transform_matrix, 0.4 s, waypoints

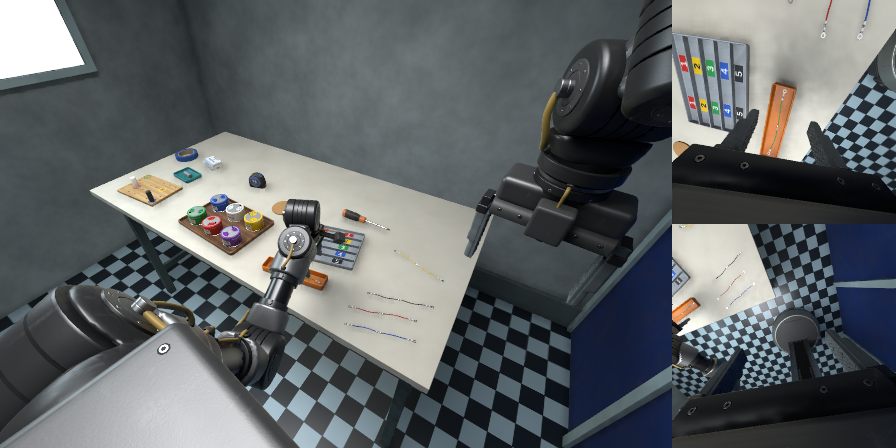R 455 39 474, 0 0 -100, 0 -100 0, 110. L 524 484 122, 18 9 -98, -94 -28 -19, 68. Camera 115 55 753, 59 49 -64, 64 -77 0
right matrix: 1.000 0.000 -0.001 0.455 0.000 -1.000 -0.001 0.039 -0.001 0.001 -1.000 0.474; gripper: 0.110
left matrix: 0.295 -0.939 0.176 0.524 -0.955 -0.283 0.088 0.484 -0.033 -0.194 -0.981 0.122; gripper: 0.068

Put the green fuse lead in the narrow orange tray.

right matrix: 1.000 0.000 0.000 0.455 0.000 -1.000 -0.001 0.039 0.000 0.001 -1.000 0.474
left matrix: 0.295 -0.935 0.194 0.519 -0.955 -0.281 0.099 0.482 -0.038 -0.215 -0.976 0.128; gripper: 0.070
